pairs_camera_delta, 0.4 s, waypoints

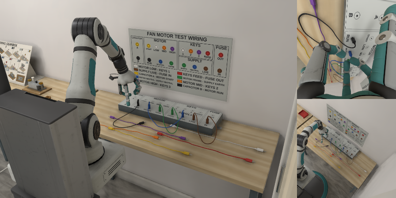R -84 -24 1519, 32 82 47, 93 -37 -1, 17, tips 0 -17 132, 110 -36 132, 10 13 132, -9 13 132, -113 -37 129. Base. Camera 814, -5 -88 -46

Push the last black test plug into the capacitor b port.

position x=+5 y=+25 z=-26 rotation rx=+8.2 ry=+25.7 rz=+21.8 grip=+1 thumb thumb_x=+0 thumb_y=+0 thumb_z=+0 index index_x=+3 index_y=-1 index_z=-3 middle middle_x=+0 middle_y=+0 middle_z=+0 ring ring_x=+0 ring_y=+0 ring_z=+0 little little_x=+0 little_y=+0 little_z=+0 | base forward=+0 left=+0 turn_left=+0.0
